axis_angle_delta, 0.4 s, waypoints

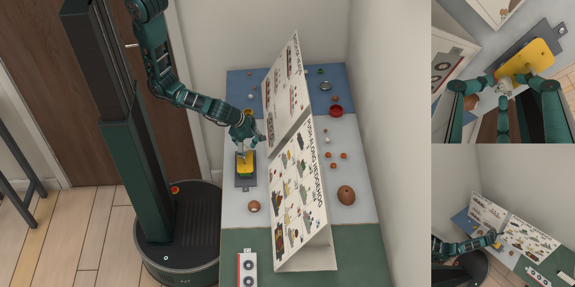R 332 -104 65, -2 6 -100, -95 -33 0, 46, tips 0 -30 152, 29 17 152, -26 15 152. Base. Camera 450 -1312 1417, -12 67 -73, 99 5 -12

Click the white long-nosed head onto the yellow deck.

position: 0.1 0.0 2.1; rotation: 0.07 0.08 -0.99 0.4; gripper: 4.8; thumb: 0.0 0.0 0.0; index: 0.2 0.0 0.1; middle: 0.0 0.0 0.1
base: 0.0 0.0 0.0
